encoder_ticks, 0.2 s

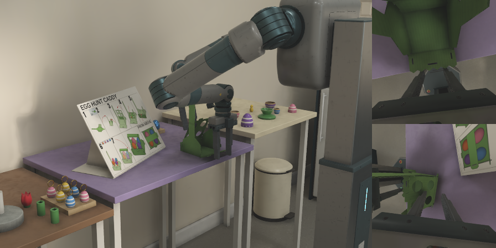R joints 82 4 -113 63 -73 73 -32, 615 17 97, -25 1 -97, 97 -5 -25, 48. L joints 56 20 -96 109 -124 85 89, 422 26 19, -3 0 -100, -5 -100 0, 61. Torso joints 845. Base. Camera -778 1526 661, 66 -70 -26, -73 -69 0
2981,2089,764,2762,1218,2876,1685,48,2689,2281,957,3293,634,3014,3064,61,845,0,0,2048

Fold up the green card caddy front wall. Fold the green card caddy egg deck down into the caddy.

2976,2088,764,2759,1222,2880,1683,54,2688,2281,956,3293,633,3014,3066,61,845,0,0,2048
